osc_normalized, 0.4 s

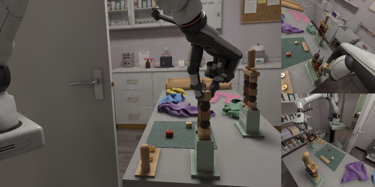R 499 -533 1047, 3 14 -99, 96 -28 -1, 9, tips 21 45 176, 22 87 178, 9 64 89, -15 61 79, -31 59 72. Base. Camera -71 -904 1187, 65 74 -20, 74 -67 -5

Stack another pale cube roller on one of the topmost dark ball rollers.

[-0.004, 0.000, 0.043, 0.000, 0.000, 0.000, 0.82, -0.005, -0.077, 0.018, -0.010, 0.080, 0.020, 0.000, 0.000, 0.000, 0.000, 0.000, 0.000, 0.000, 0.000, 0.000, 0.000, 0.000, 0.000]
